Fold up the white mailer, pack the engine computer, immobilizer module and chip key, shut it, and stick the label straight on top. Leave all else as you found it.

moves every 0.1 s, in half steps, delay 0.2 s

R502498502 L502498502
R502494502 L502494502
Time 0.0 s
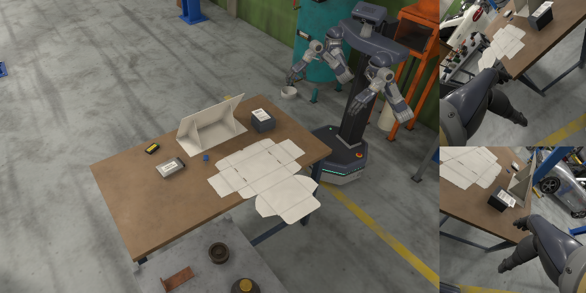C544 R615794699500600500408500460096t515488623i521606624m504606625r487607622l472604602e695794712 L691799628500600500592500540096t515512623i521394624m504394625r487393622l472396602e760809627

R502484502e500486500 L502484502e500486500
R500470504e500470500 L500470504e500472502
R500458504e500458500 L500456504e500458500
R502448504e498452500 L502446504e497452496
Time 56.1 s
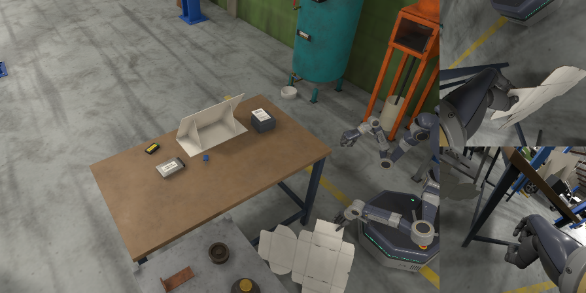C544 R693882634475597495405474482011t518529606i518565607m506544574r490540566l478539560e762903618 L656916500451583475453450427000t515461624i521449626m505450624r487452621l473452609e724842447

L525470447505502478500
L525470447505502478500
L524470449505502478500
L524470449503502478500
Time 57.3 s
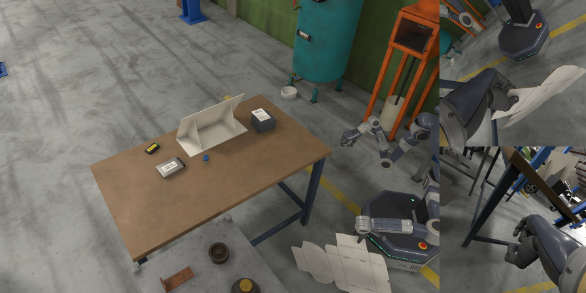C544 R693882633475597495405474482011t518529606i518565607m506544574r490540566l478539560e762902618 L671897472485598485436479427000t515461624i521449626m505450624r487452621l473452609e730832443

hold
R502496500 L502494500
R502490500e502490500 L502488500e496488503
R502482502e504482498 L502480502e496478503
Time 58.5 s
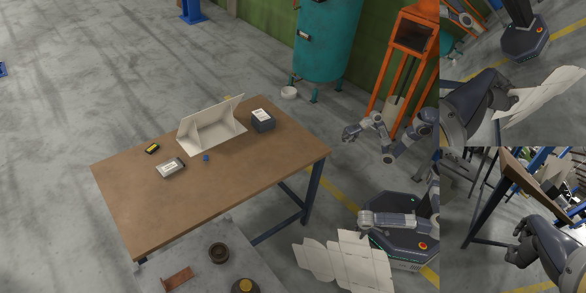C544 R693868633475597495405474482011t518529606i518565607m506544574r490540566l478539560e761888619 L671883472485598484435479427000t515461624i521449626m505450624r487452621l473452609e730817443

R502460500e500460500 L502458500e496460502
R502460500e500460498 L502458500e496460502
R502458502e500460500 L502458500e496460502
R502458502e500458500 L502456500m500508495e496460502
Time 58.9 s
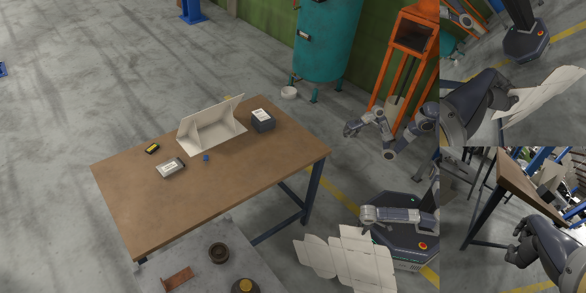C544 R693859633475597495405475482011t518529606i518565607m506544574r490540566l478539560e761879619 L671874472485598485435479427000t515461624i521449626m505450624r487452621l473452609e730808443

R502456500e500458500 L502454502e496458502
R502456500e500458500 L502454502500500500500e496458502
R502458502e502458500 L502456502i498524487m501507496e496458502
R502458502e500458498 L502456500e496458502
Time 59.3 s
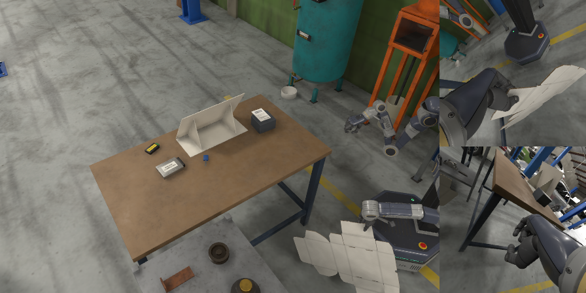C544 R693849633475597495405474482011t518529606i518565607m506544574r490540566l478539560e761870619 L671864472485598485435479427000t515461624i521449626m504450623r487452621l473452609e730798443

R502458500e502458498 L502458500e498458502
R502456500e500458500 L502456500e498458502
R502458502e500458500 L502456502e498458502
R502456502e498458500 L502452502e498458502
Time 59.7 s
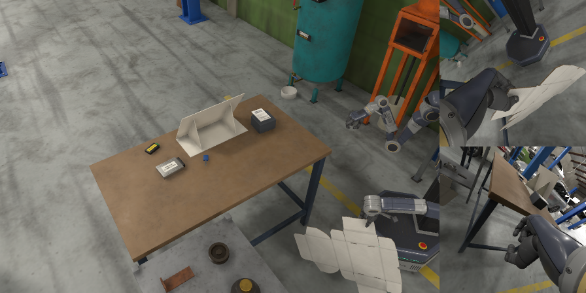C544 R693840633475597495405475482011t518529606i518565607m506544574r490540566l478539560e761860619 L671855472486598485435479427000t515461624i521449626m504450623r487452621l473452609e730789443

R502456500e500458500 L502454502e498458502
R502454500e500458500 L502454500e498456502
R504458502e502458500 L504456500e498456502
R504456502e500458500 L504454500e498458502
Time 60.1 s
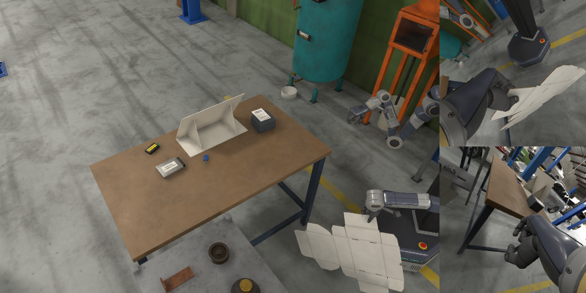C544 R693830633475597495405474482011t518529606i518565607m506544574r490540566l478539560e761851619 L671846472486598485435479427000t515461624i521449626m504450623r487452621l473452609e730780443

R502458502e500458498 L502456502e498458502
R502456500e498458500 L502454502e496458502
R502458500e500460500 L502456502e496460502
R502456502e500458500 L502454500e498458502
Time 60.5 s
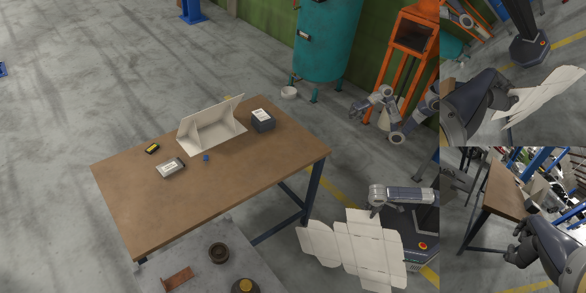C544 R693821633475597495405474482011t518529606i518565607m506544574r490540566l478539560e761842619 L671836472486598485435479427000t515461624i521449626m504450623r487452621l473452609e730770443

R502456502e500456500 L502454500e498456502
R504456502e500458500 L504454500e498456502
R504458500e500458500 L504456502e498458502
R502458500e500460500 L502456502e496460502
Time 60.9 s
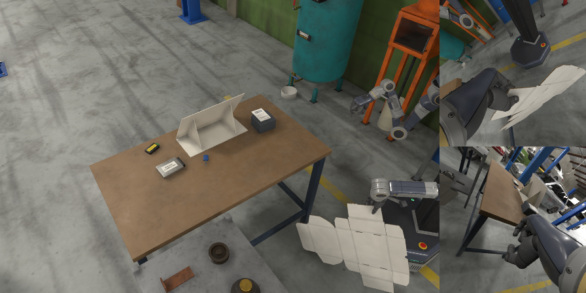C544 R693812633475597495405474482011t518529606i518565607m506544574r490540566l478539560e761832619 L671827472486598485435479427000t515461624i521449626m504450623r487452621l473452609e730761443

R502458500e500460500 L502456502e496460502
R502460502e502460498 L502458500e496460502
R502460502e502458498 L502458500e498458502
R502456502e500458500 L504456502e498458502
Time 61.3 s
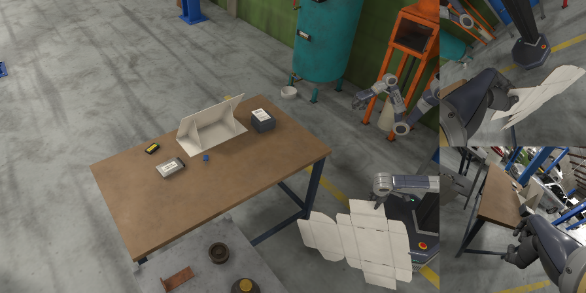C544 R693803633475597495405474482011t518529606i518565607m506544574r490540566l478539560e761823619 L671818472486598485435479427000t515461624i521449626m504450623r487452621l473452609e730752443

R504456502e498458500 L504454502e498458502
R504458502e500460500 L502456500e496458502
R502458500e500460500 L502456500e496458502
R502460500e502460498 L502458502e496460502
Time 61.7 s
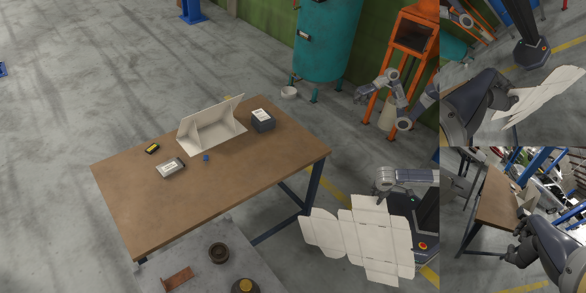C544 R693793633475597495405474482011t518529606i518565607m506544574r490540566l478539560e761814619 L671808472486598485435479427000t515461624i521449626m504450623r487452621l473452609e730743443

R502462502e504460497 L504460502e496462502
R504468502e511462495 L504466502e496462502
R504476500e508472497 L504474502e496470502
R504482500e502482500 L502480502e496482502
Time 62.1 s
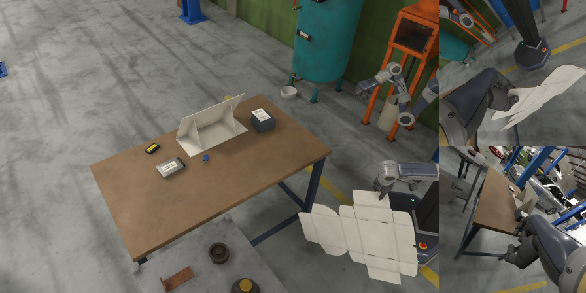C544 R692785633475597495405474482011t518529606i518565607m506544574r490540566l478539560e762805618 L671800472486598485435479427000t515461624i521449626m504450623r487452621l473452609e730734443

R502488502e498490502 L502486502e496490502
R502492502
hold
L504496500
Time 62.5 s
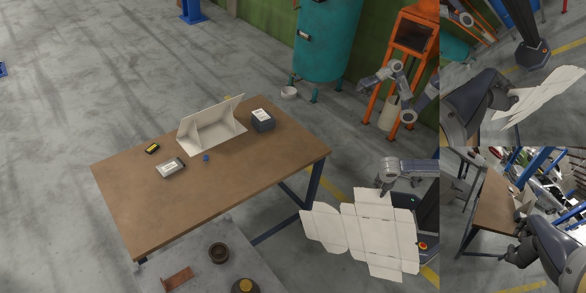C544 R693782633475597495405475482011t518529606i518565607m506544574r490540566l478539560e763803618 L670797472486598485435479427000t515461624i521449626m504450623r487452621l473452609e730731443

hold
hold
R511474507 L514474502504492497500
R519448510 L524452503511482493500
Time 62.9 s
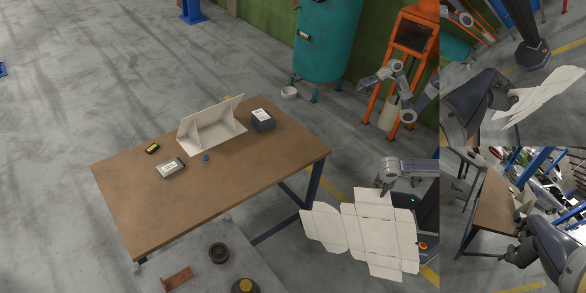C544 R693782633475597495405474482011t518529606i518565607m506544574r490540566l478539560e763803618 L671797472486598485435479427000t515461624i521449626m504450623r487452621l473452609e730731443

R523438513 L528444503515478494500
R523438513e449468536 L528446503515480492500e523486491
R521442511500500502500e477472572 L524450503513482492500
R519450510e504476597 L522456503511482493500
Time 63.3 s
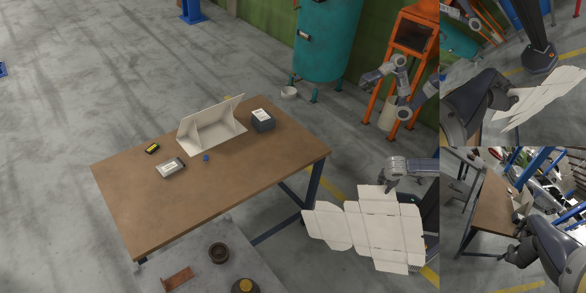C544 R696772635475597495405474482011t518529606i518565607m506544574r490540566l478539560e752797624 L675788472491599492444488418000t515461624i521449626m504450623r487452621l473452609e736729441

R519452512e513468608 L524456503511482493500
R521446513e511454608 L526450503513482494500
R519454510e510456586 L526448503515480494500
R511476505e505476539 L528448501515480492500
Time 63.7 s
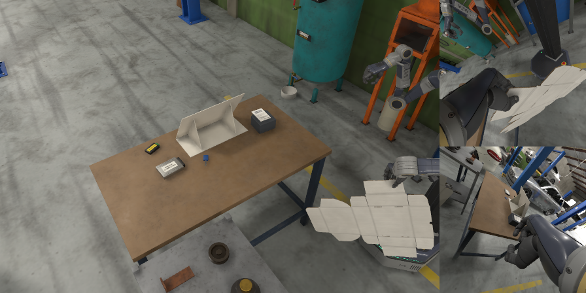C544 R700760637474596495405474482011t518529606i518565607m506544574r490540566l478539560e754790646 L680778473498600500456499410000t515461624i521449626m504450623r487452621l473452609e741727439

Re503492508 L528446501513480492500
L528448503513480492500
R502500500500500498500 L524458503513484494500
L512476501506492497500
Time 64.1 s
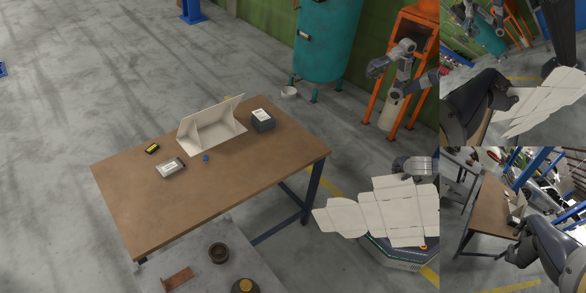C544 R701755638474596495405474482011t518529606i518565607m506544574r490540566l478539560e755787652 L686767473503599510470511405000t515461624i521449626m504450623r487452621l473452609e749725437

hold
hold
hold
hold
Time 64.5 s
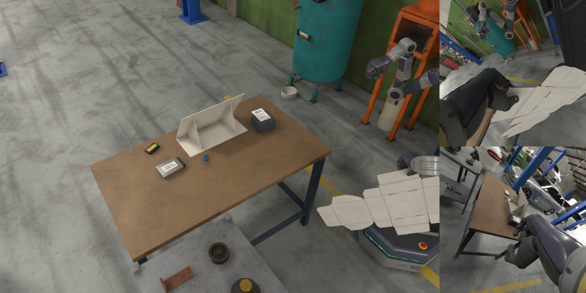C544 R701756638475597495405475482011t518529606i518565607m506544574r490540566l478539560e755787652 L688763474504599515476515404000t515461624i521449626m504450623r487452621l473452609e750724437

Lt503463479i498525486m500507497r501503499
R506498503 L506498503
R506498503
L504498502m501506497
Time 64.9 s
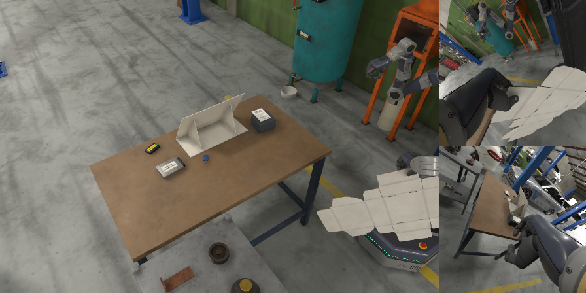C544 R701756638475597495405475482011t518529606i518565607m506544574r490540566l478539560e755787652 L688763474504599515476515404000t515461624i521449626m504450624r488452621l473452609e750725437

L504498502
hold
hold
B502497505
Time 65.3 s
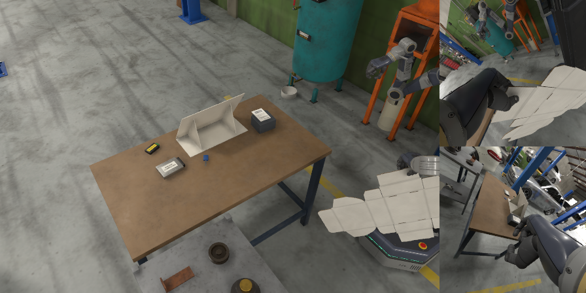C544 R702755638475597495405475482011t518529606i518565607m506544574r490540566l478539560e755787652 L688763474504599515476515404000t515461624i521449626m504450624r488452621l473452609e751725437

B506490516
B510483528
B515476539
B519470549
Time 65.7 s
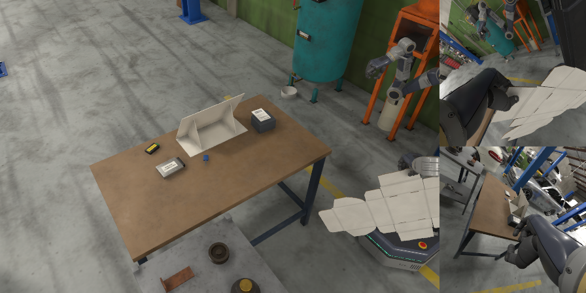C544 R698755637475597495406475478011t518529606i518565607m506544574r490540566l478539560e749787654 L690763473504599515479516403000t515461624i521449626m504450624r488452621l473452609e755725440

B523465559
B526461566
B528458571
B530456575
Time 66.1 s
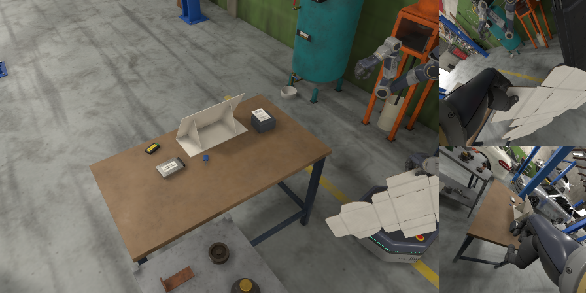C544 R681755637476597490410475464011t518529606i518565607m506544574r490540566l478539560e727787662 L699763473501599515494515401000t515461624i521449626m504450624r488452621l473452609e769725451

B531455577
B530455577
B529456574
B528459570
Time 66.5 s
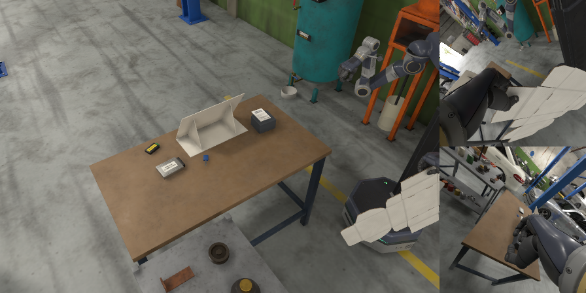C544 R657755630479597485421475444011t518529606i518565607m506544574r490540566l478539560e695787665 L711763475498599515517515403000t515461624i521449626m504450624r488452621l473452609e785725469

B526462564
B522467557
B518472548
Lt502464480m501507496r501503499 B514478537
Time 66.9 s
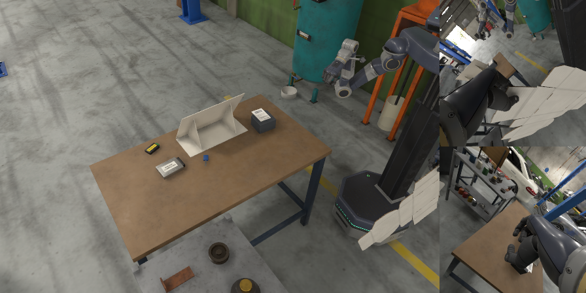C544 R636756620483597481434475429011t518529606i518565607m506544574r490540566l478539560e668787661 L722763479495599514537515408000t515461624i521449626m504450624r488452621l473452609e795725488

B509484525
B505492514
B501496505
B499494503
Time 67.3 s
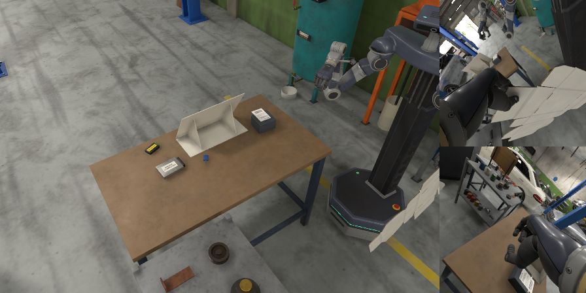C544 R627756613485597480441475423011t518529606i518565607m506544574r490540566l478539560e657786659 L726763482494599514546515412000t515461624i521449626m504450624r488452622l473452609e798725496

B498487506
B497479511
B496472515
R497500512498500500500 B495465519
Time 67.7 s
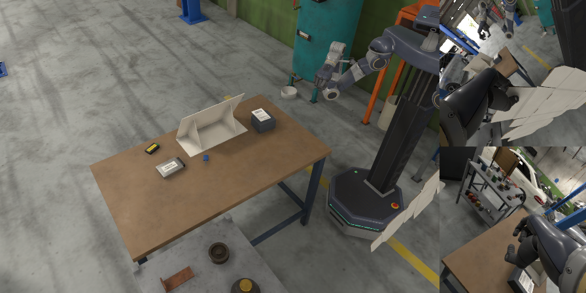C544 R627755613485597480443475422011t518529606i518565607m506544574r490540566l478539560e655787662 L728763484493599514547516413000t515461624i521449626m504450624r488452622l473452609e799725502

B495459522
B494454525
B494449528
B493444531
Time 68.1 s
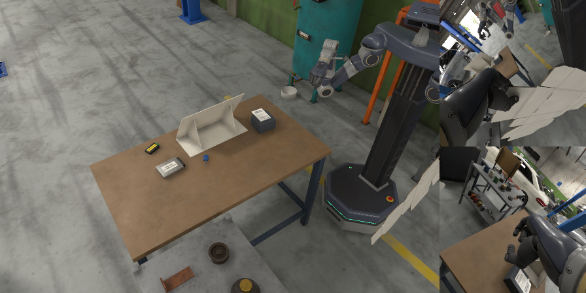C544 R621755622486597478448474419011t518529606i518565607m506544574r490540566l478539560e646787672 L730763499492599513552515416000t515461624i521449626m504450624r488452622l473452609e800724521

B493440533
B492436534
B492433536
B492431537
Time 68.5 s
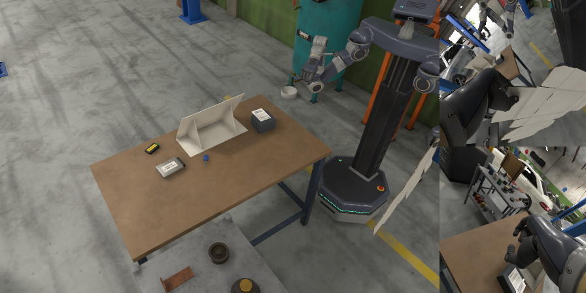C544 R611755633488597477456474414011t518529606i518565607m506544574r490540566l478539560e631787685 L732763520491599513560515422000t515461624i521449626m504450624r488452622l473452609e799725551

B492429538
B492429539
B492429539
B492430538
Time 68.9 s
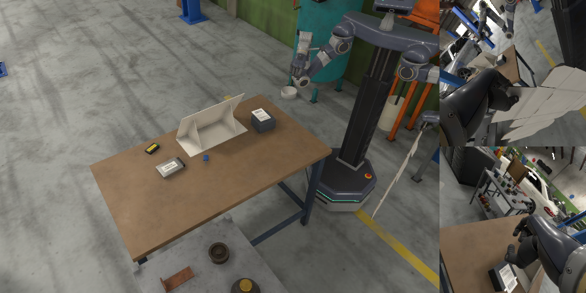C544 R598755645491597476466474410011t518529606i518565607m506544574r490540566l478539560e611787699 L730763547490599511569515429000t515461624i521449626m504450624r488452622l473452609e794725585

B492431537
B492433536
R500500502 B492436535
B493440533
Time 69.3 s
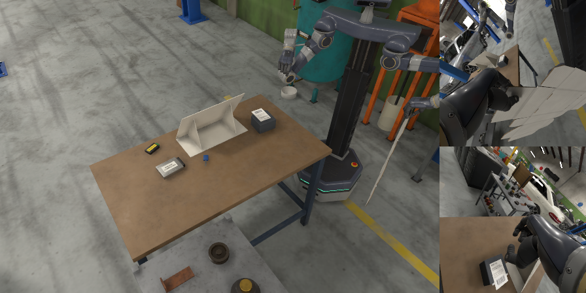C544 R584755656494597475476474406011t518529606i518565607m506544574r490540566l478539560e591787711 L726763574489599510576515437000t515461624i521449626m504450624r488452622l473452609e785725618

B494444531
B494448528
B494454525
B494460521
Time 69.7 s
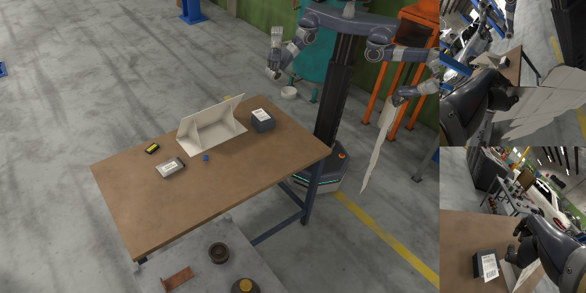C544 R570755663496597474486474404011t518529606i518565607m506544574r490540566l478539560e573787718 L721763596488599509582515445000t515461624i521449626m504450624r488452622l473452609e775725645

B495466518
B496472515
B498479512
B498487508
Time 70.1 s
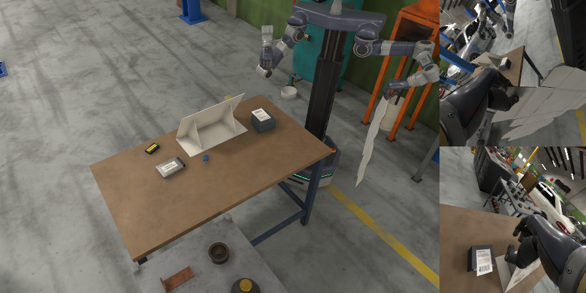C544 R561755668498597474492474404011t518529606i518565607m506544574r490540566l478539560e562787722 L715763610487599508586515451000t515461624i521449626m504450624r488452622l473452609e768725661

B499494504
B498497503
B496495508
B492490515
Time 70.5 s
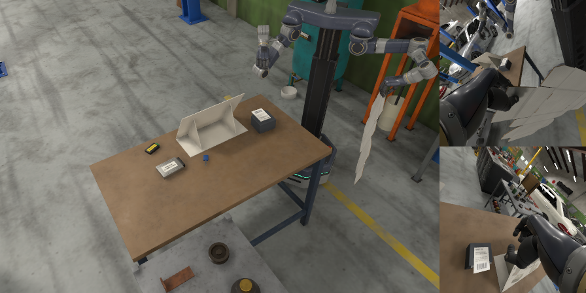C544 R558755668499597474494474404011t518529606i518565607m506544574r490540566l478539560e559787723 L714763614487599508587515452000t515461624i521449626m504450624r488452622l473452609e766725665

B487484523
B483479531
B480475538
B476471544
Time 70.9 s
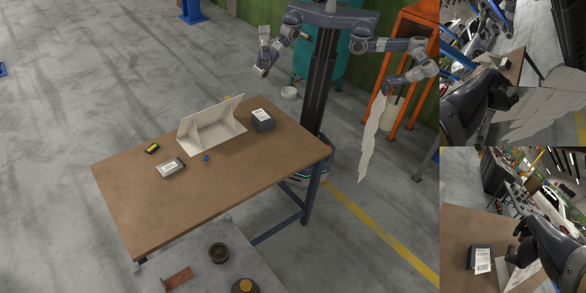C544 R561755668500597475499475403011t518529606i518565607m506544574r490540566l478539560e557787724 L719763622486599508589515457000t515461624i521449626m504450624r488452622l473452609e768724680

B473466551
B471462557
B468459562
B466455566
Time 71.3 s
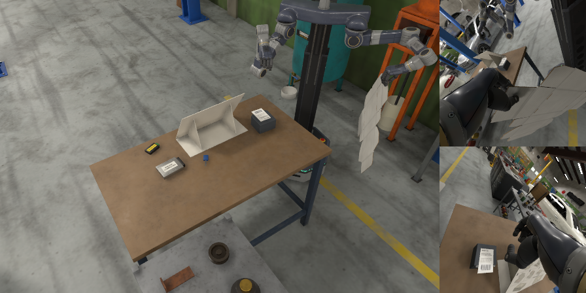C544 R565755671503597475513474404011t518529606i518565607m506544574r490540566l478539560e553787725 L728763648485599505594516470000t515461624i521449626m504450624r488452622l473452609e767725713

B464452571
B462449575
B460447578
B459446580
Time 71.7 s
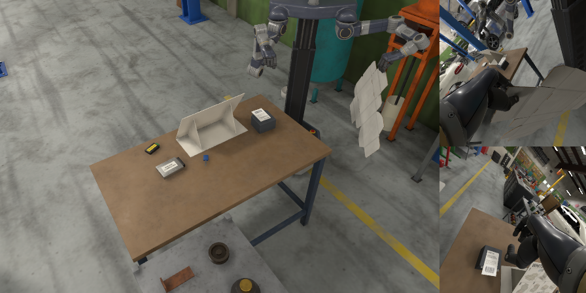C544 R569755675508597476532474409011t518529606i518565607m506544574r490540566l478539560e546787725 L733763686485599502598515490000t515461624i521449626m504450624r488452622l473452609e759725760

Lt502464481m501508496r500502499 B459445582
B459443583
B459443583
B458444582
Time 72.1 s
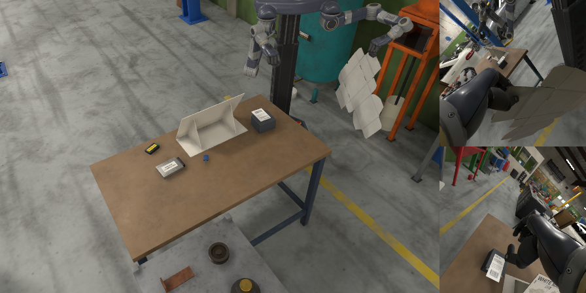C544 R574755681514597479554474420011t518529606i518565607m506544574r490540566l478539560e539787724 L730763732485599498598515515000t515461624i521449626m504450624r488452622l473452609e736725809

B459445582
B460446580
B461447577
B462450574
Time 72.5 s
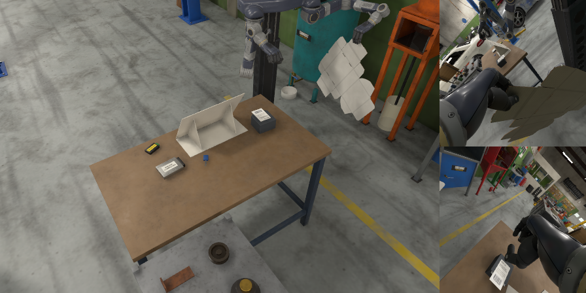C544 R576755688519597483572474435011t518529606i518565607m506544574r490540566l478539560e532787721 L715763776486599494591515539000t515461624i521449626m504450624r488452622l473452609e702725852

B464453570
B466456566
B469459561
B472463556
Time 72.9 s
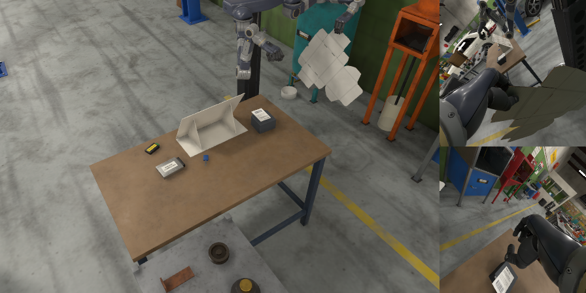C544 R577755694522597487584474453011t518529606i518565607m506544574r490540566l478539560e527787717 L693763811487599491580515558000t515461624i521449626m504450624r488452622l473452609e665725882

B474467549
B477471543
B481476536
B484481529
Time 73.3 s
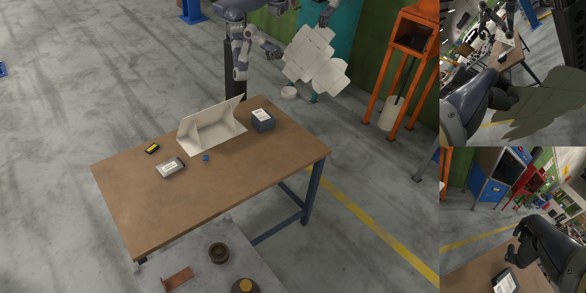C544 R577755699524597491591474467011t518529606i518565607m506544574r490540566l478539560e524787714 L673763833489599490570515570000t515461624i521449626m504450624r488452622l473452609e635725898

B488486522
B492491515
B496496507
B498497502
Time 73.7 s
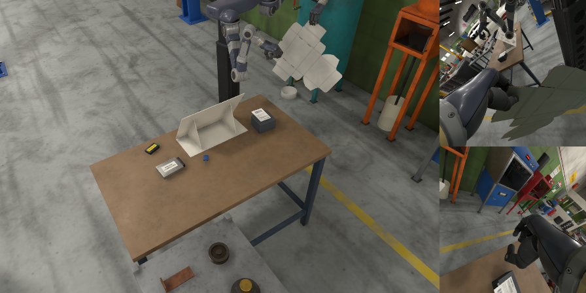C544 R576755701525597493593474475011t518529606i518565607m506544574r490540566l478539560e523787712 L661763843490599489564515575000t515461624i521449626m504450624r488452622l473452609e620725903

B498495502
Li498524487m501508495l501501499 B495490504
B492485505
B490480507
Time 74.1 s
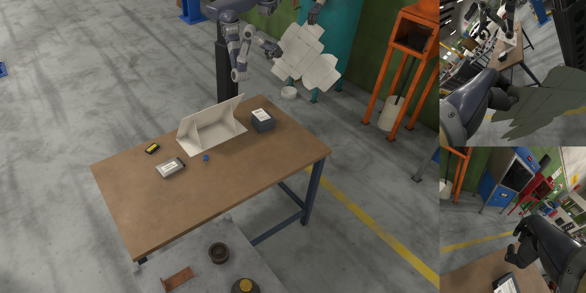C544 R577755701525597493594475476011t518529606i518565607m506544574r490540566l478539560e521787711 L659763844489599489563516576000t515461624i521449626m504450624r488452622l473452609e617725903

B488475509
B485471511
B483467512
B481463513
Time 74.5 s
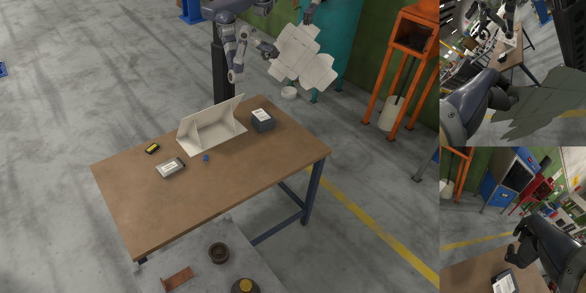C544 R569755698525597494594474478011t518529606i518565607m506544574r490540566l478539560e513787706 L648763842490599488561515578000t515461624i521449626m505450624r488452621l474452608e604724901

Ll499500500 B479459515
B477455517
B476451518
B474448519
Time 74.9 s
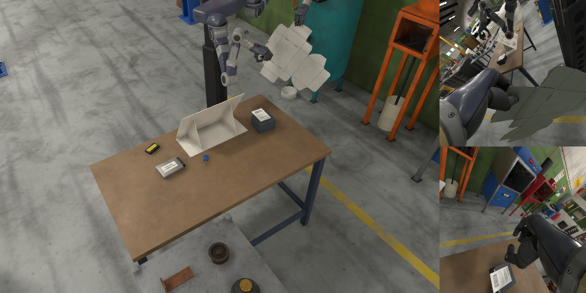C544 R557755692525597495595474482011t518529606i518565607m506544574r490540566l478539560e500787697 L630763840490599488558515580000t515461624i521449626m505450624r488452621l473452608e582725896

B473445520
Ll501501500 B471443521
B470440522
B469438523
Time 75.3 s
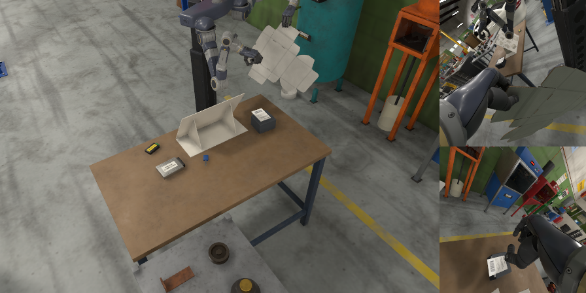C544 R540755683525597497596474488011t518529606i518565607m506544574r490540566l478539560e483787685 L604763835491599487553515583000t515461624i521449626m505450624r488452621l473452608e552725888

B469437523
B468436523
B468434524
B468433524
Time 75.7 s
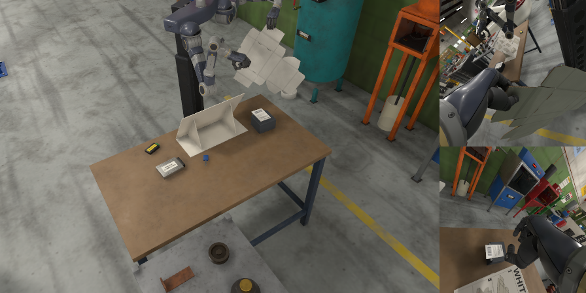C544 R521755672526597498596474495011t518529606i518565607m506544574r490540566l478539560e464787669 L575763828492599487547515587000t515461624i521449626m505450624r488452621l473453609e519725877

B467434524
B467434524
B468434524
B468435524
